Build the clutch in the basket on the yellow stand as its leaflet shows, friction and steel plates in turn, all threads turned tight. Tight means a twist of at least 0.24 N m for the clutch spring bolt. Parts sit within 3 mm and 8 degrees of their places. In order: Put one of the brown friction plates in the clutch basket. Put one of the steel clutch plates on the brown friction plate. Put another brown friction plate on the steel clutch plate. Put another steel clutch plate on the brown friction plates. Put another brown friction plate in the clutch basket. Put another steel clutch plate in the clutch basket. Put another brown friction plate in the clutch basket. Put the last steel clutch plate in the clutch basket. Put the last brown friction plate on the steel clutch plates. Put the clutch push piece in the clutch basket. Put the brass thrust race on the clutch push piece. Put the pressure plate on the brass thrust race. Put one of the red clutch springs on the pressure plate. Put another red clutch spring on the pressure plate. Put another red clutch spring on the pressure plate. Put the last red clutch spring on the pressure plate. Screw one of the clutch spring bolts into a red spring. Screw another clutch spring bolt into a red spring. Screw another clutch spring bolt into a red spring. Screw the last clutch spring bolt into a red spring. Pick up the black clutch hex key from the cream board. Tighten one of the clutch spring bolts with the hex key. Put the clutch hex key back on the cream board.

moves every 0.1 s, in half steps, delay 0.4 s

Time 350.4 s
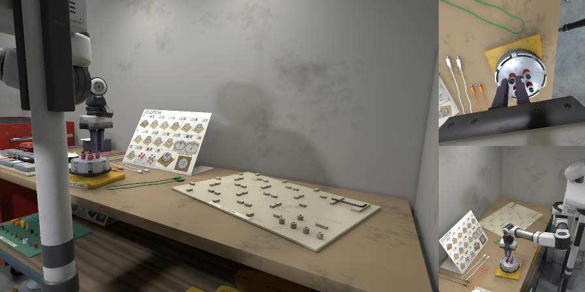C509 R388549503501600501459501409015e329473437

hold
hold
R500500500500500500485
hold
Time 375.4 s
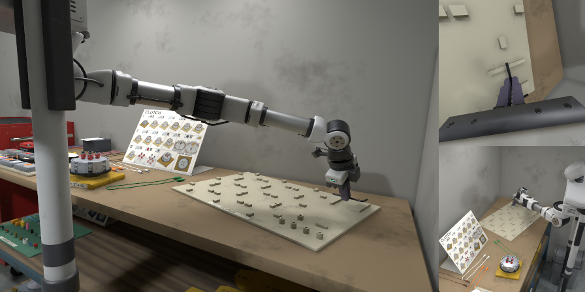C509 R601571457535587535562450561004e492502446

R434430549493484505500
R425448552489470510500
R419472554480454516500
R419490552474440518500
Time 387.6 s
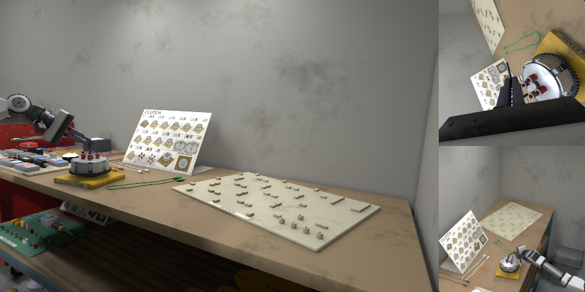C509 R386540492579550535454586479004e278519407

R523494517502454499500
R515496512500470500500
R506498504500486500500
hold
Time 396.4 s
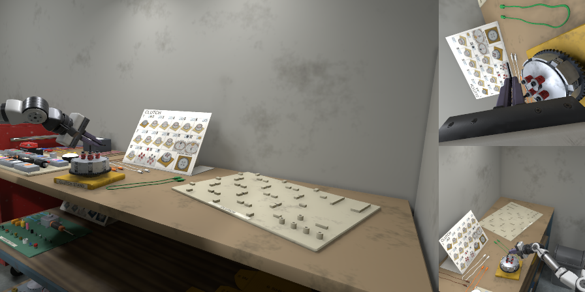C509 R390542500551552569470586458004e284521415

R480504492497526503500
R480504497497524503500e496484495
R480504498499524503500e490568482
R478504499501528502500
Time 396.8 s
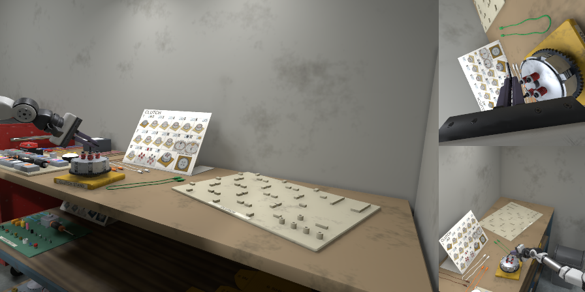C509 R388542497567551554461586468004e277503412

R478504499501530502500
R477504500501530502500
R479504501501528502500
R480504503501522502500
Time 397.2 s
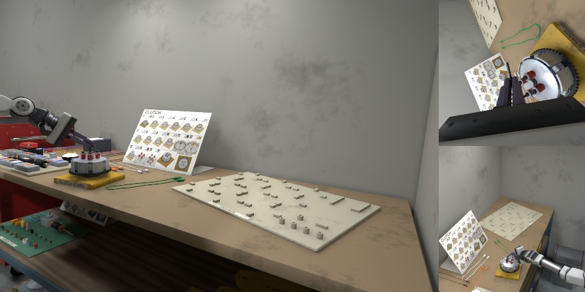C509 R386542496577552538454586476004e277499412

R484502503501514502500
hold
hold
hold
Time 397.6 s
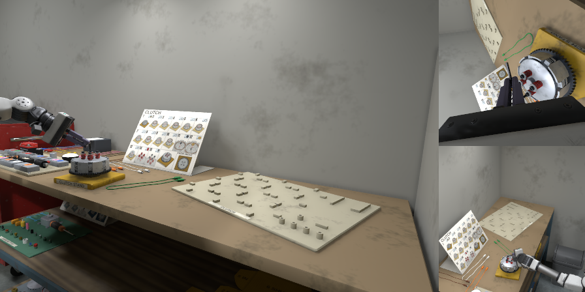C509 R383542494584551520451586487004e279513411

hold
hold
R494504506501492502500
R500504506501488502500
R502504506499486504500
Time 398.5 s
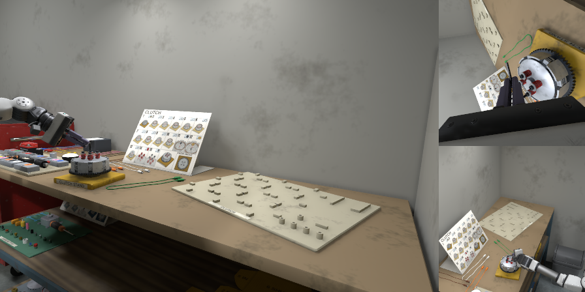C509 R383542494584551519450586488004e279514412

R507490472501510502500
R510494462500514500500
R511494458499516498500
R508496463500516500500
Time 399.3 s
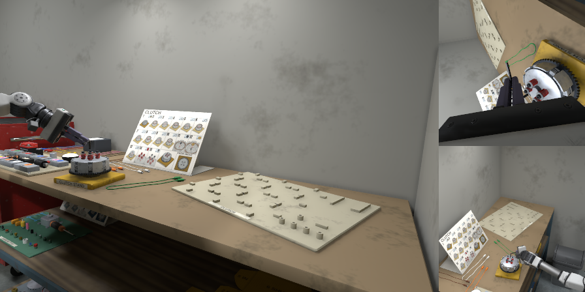C509 R386539487584552515449585490004e277510410

hold
hold
hold
hold
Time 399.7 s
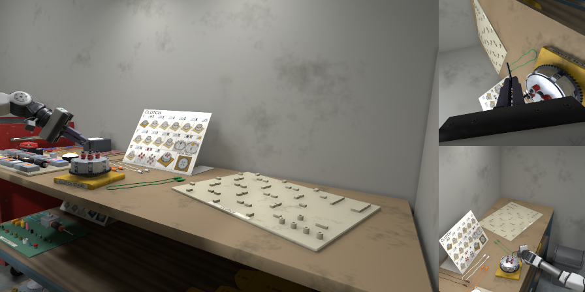C509 R387539483585552511448585492004e277511410

R497506499499502498500
R495512498
R497512497
R501508497
R506506498
R506506500
R500506500500502500500
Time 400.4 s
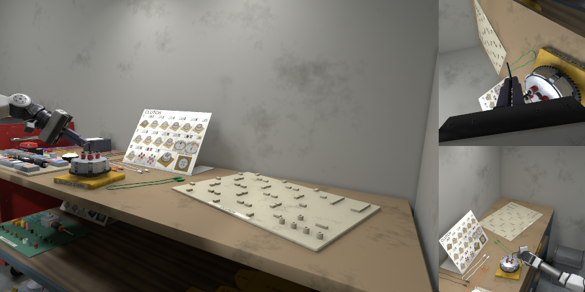C509 R386540483585552510449586492004e277513409

R497508499500504500500
hold
hold
hold
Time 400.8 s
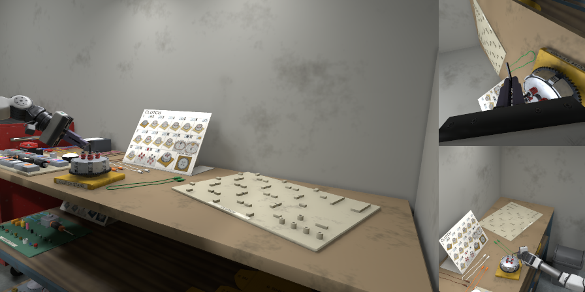C509 R387541483585552510449586493004e278513410

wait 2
R496502499498508501500
R491502499498518501500
R487502500498524501500
R485502501499530503500
R484502503499532503500
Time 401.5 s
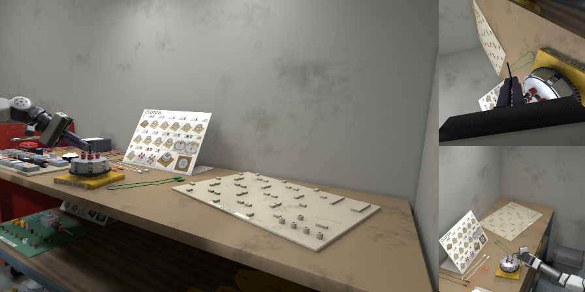C509 R387542483585551509449586494004e278514410

R482502504499532503500
R483502506501532502500
R482502509501532502500
R482502510501532502500
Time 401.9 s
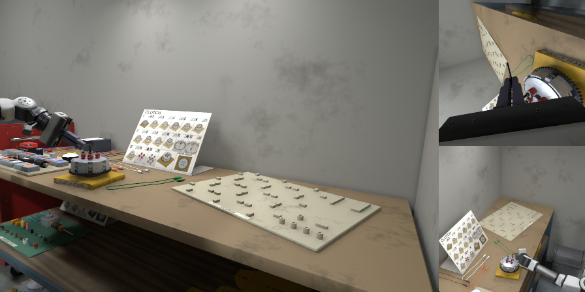C509 R385542483586551497449586501004e281517414

R482502510501532502500
R483502512501532502500
R484502514501532502500
R484502516503532501500
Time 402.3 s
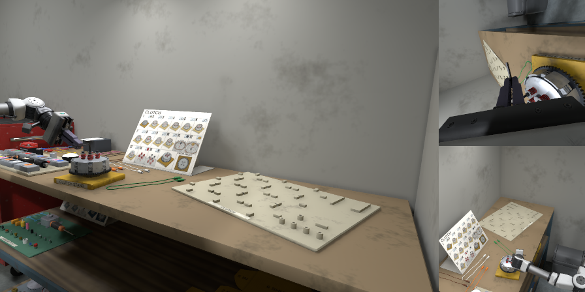C509 R382542483582551475451586513004e288516422

R485502518503530501500
R487502517501524502500
R491502516503518501500
R494502513503510501500
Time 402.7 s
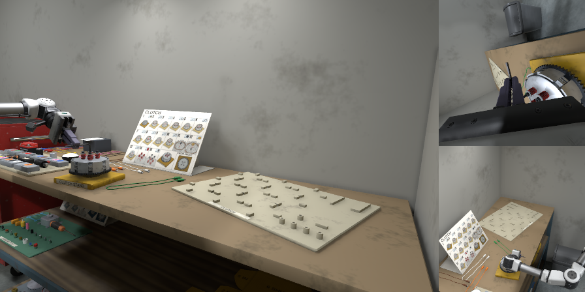C509 R379542484574551455456586525004e296513432

hold
hold
hold
hold
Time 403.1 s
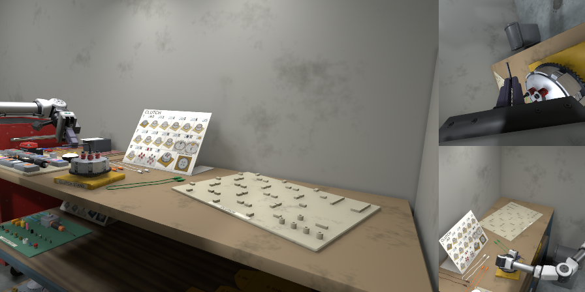C509 R376542486561550439463586534004e305511439

R500502506503492501500
R503502501503488501500
R506502498503486501500
R507500495501486502500
R505492496500490500500
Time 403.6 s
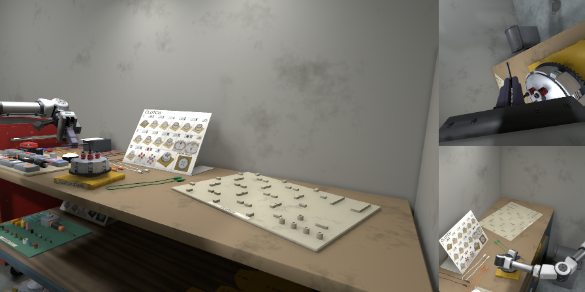C509 R376542486560551438463586535004e306511440

R502484499
R500486500
hold
hold
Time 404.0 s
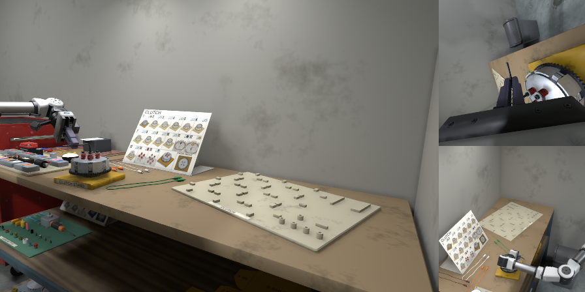C509 R377542485565552445459586532004e302512436

hold
R500494500
R500488500
R500486500
R503484501501500502500
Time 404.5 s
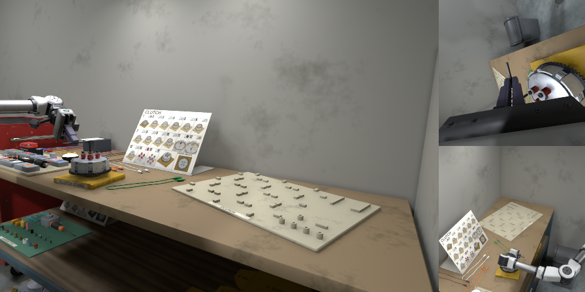C509 R377540485566551445460586532004e301511436

R517476500507508508500
R537472502516518516500
R563482505523526524500
R586498508528530526500
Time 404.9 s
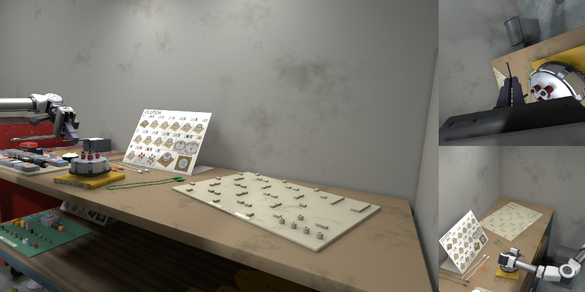C509 R377537485566551445460586532004e300510436

R596506508532532525500
R599506510534532524500
R598506512536532523500
R598506514537534521500
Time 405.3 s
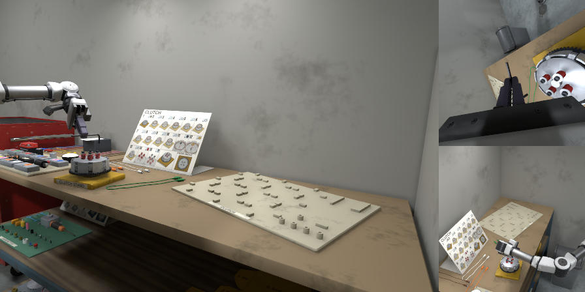C509 R387533486550566444455575549004e307502442

R600504513538534518500
R601504515540534516500
R602504517540534511500
R603502516541532509500
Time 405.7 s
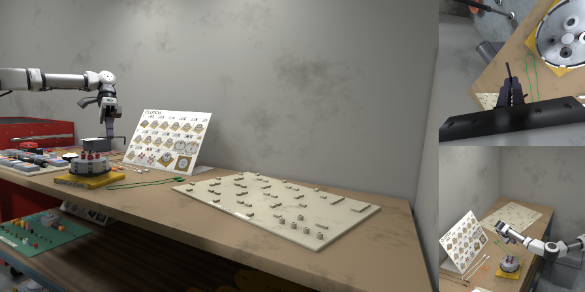C509 R409535488523586455458551576004e329491451

R604500518543532508500
R604500518542534506500
R606500518541534502500
R609500519542534498500
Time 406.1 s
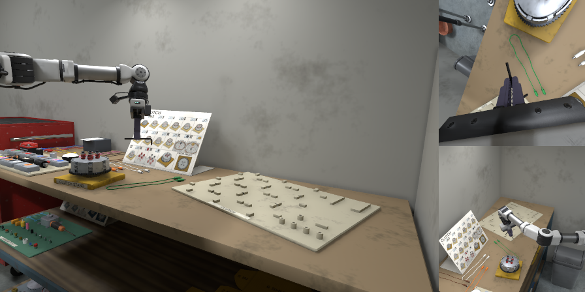C509 R431536492503598478476522595004e352483454

R610498518543534495500
R610498518543534495500
R610500518542534492500
R605502516538532489500
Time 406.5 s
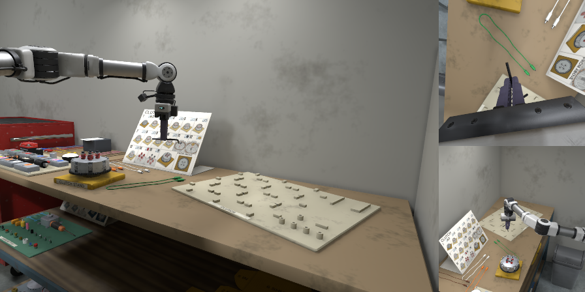C509 R451536495497600505498495600004e372479452

R581512512530526489500
R551520507521518493500
R521516505511510496500
R505506502
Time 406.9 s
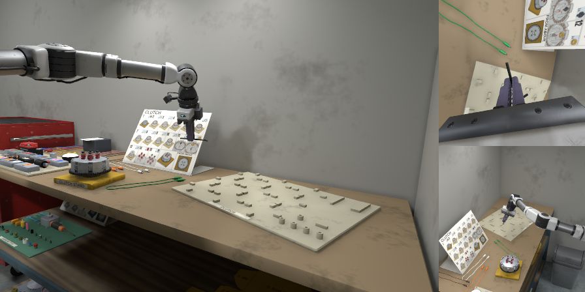C509 R475535499505593536521464591004e388478447

R498502501
hold
hold
hold
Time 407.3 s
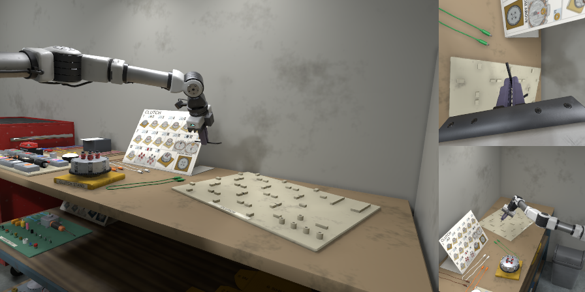C509 R488538501516585550532448579004e393480445

R499500503
hold
hold
hold
B503499497
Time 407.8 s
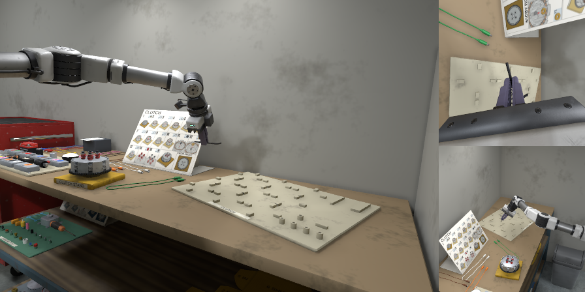C509 R488538501516585550532448579004e393480445

B512497488
B525494476
B537491464
B547488454
B554486446
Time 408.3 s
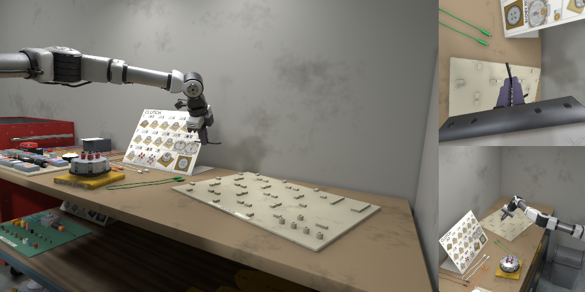C509 R488538501516585550532448579004e393481445

B559484441
B561484439
B560484439
B557485443
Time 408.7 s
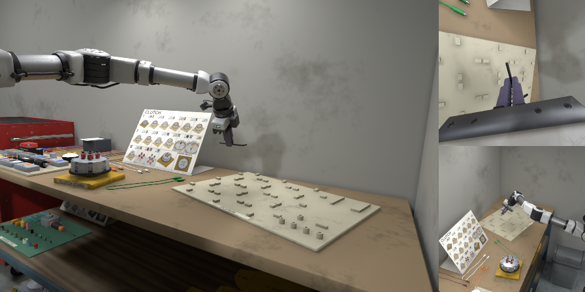C509 R516538496521585548539448576004e416481450

B551486449
B542489458
B531492468
B519495481
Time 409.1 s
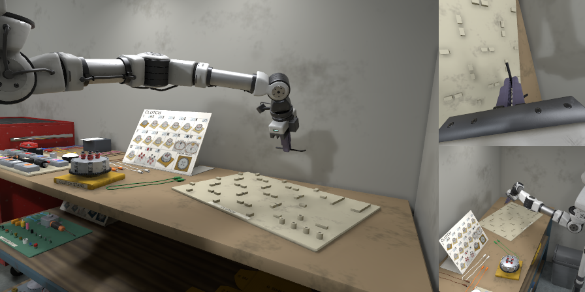C509 R565538479529585543553448567004e458481451

B507498493
hold
hold
hold
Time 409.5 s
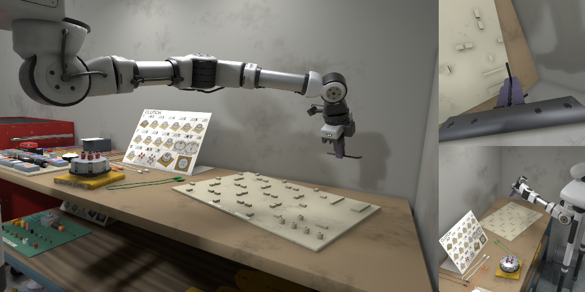C509 R596539463534585539560448560004e488481448

hold
hold
hold
R499524498
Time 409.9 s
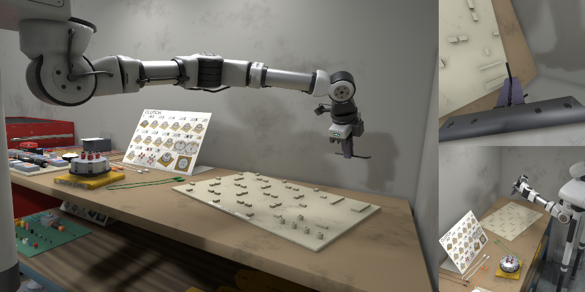C509 R600538459535585538562448559004e491480447

R501554496
R502582493
R501594491
R501594491
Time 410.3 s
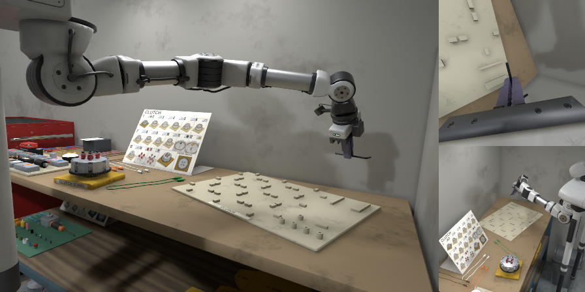C509 R601538459535585538562448559004e491480447

R502586493
R501566496
R499544498500502500500
R497522499
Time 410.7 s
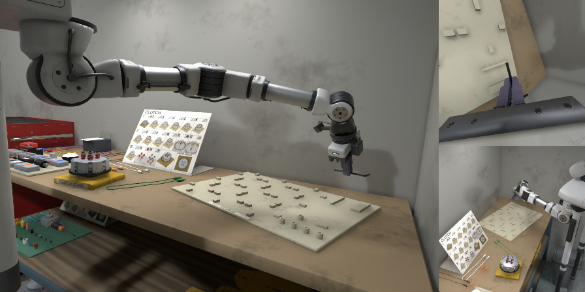C509 R601554458535585539562448559004e492488447

hold
R500500500
hold
hold
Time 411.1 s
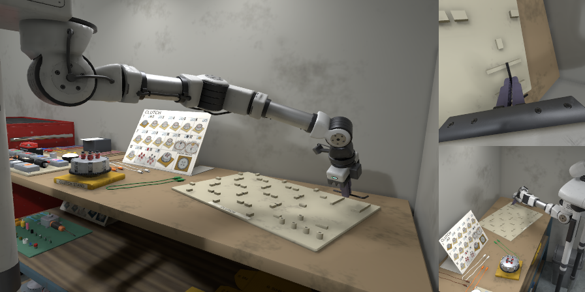C509 R601568457535585538562448559004e494496445

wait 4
R499500498
hold
hold
hold
R496508501499498498500
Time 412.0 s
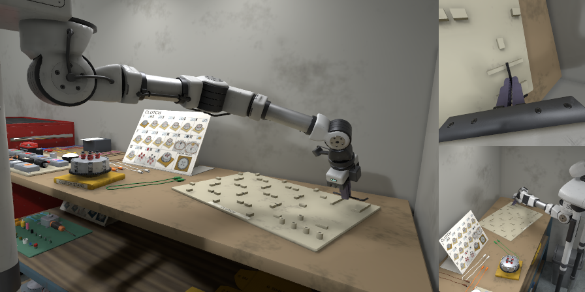C509 R601569457535585538562448559004e494496445

R495518504501498497500
R497520503
R499516503
R500512500
R500510500500500500510
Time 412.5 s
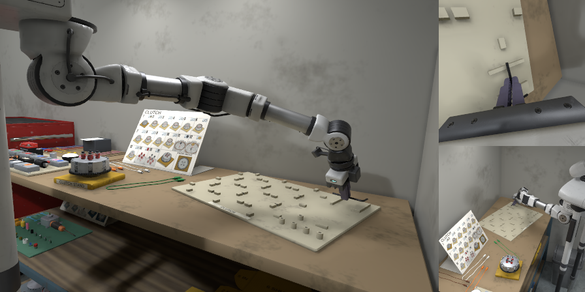C509 R601571457536585538561448559004e494497446

R500506500500500500506
hold
hold
hold
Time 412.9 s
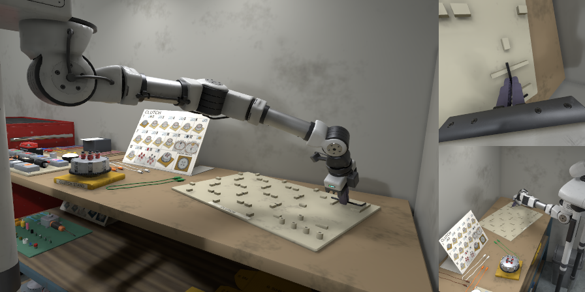C509 R600574457536585539561447559004e494498446

hold
hold
hold
R497498499
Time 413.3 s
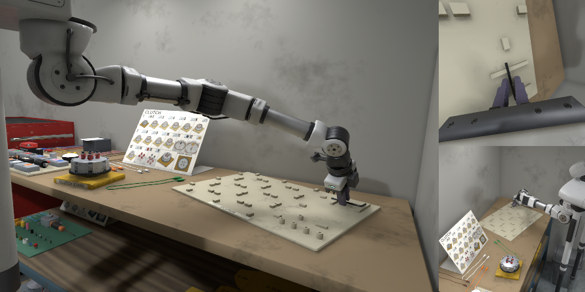C509 R600574457536585539561447559011e494499445

R496494495
R496490495
R494484494
R494472494
R491456493
R484438484
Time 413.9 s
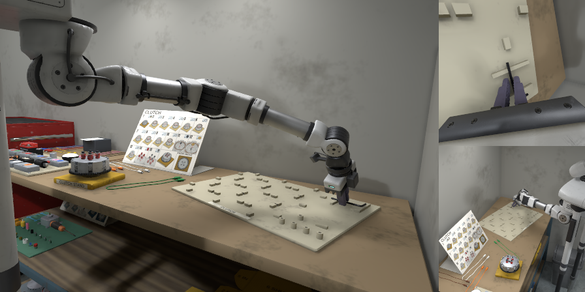C509 R600574457536585539561447559010e493498446

R477426476500498500540
R472424474
R470428475
R475442477
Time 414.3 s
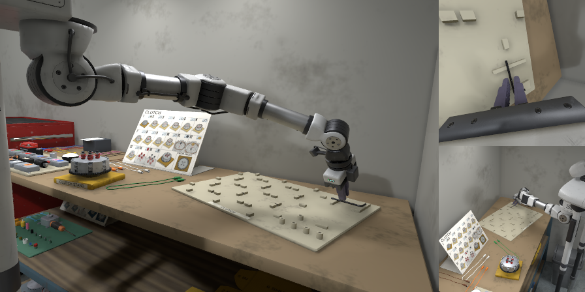C509 R598567455536585539561447559010e492494448

R483458483
R492478490
hold
R500502500
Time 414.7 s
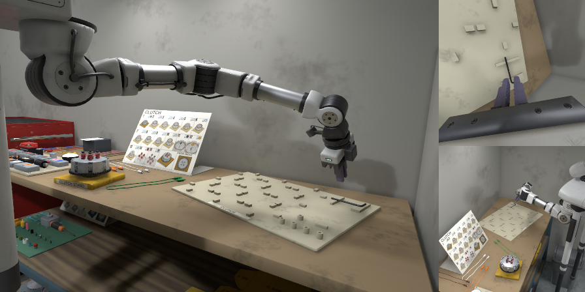C509 R593551450536584540560447559010e487483452

hold
hold
hold
hold
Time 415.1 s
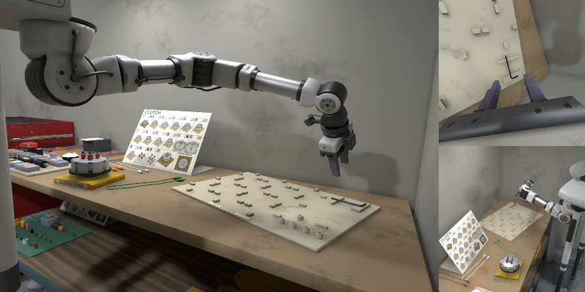C509 R590545447536585540561447559050e486479453

hold
hold
hold
hold
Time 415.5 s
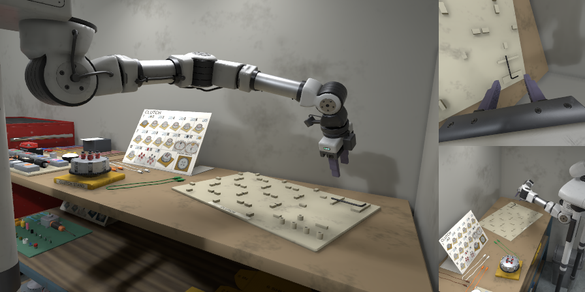C509 R590546447536585539561447559050e486479453

hold
hold
hold
hold
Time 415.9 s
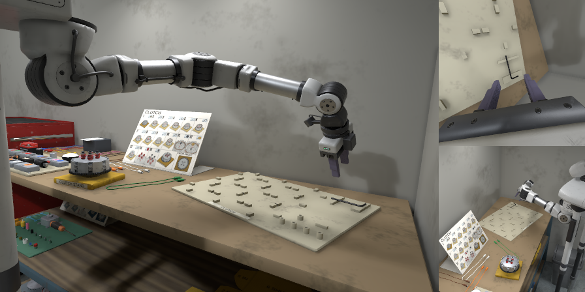C509 R590546447536585539561447559050e486479453

done
